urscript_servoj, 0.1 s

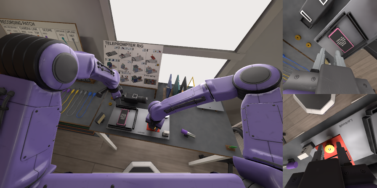R joints 110 21 46 118 -73 -58 -47, 369 -76 886, -1 0 -100, 48 88 0, 37. L joints 134 -12 5 96 19 -45 -47, 519 158 957, -1 1 -100, -91 -43 0, 29. Torso joints 819. Base. Head 0 52. Camera 126 0 1529, 62 0 -78, 0 -100 0
servoj([1.9180, 0.3715, 0.8061, 2.0662, -1.2755, -1.0173, -0.8116]) # right
rq_move(154) # right
servoj([2.3457, -0.2114, 0.0817, 1.6690, 0.3359, -0.7792, -0.8256]) # left
rq_move(177) # left
set_torso([0.819])
set_base([0.000, 0.000, 0.0000])
set_head([-0.0002, 0.8992])

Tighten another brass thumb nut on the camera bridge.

servoj([1.9157, 0.3738, 0.8073, 2.0654, -1.2763, -1.0193, -0.8473]) # right
rq_move(255) # right
set_base([0.000, 0.000, -0.0003])
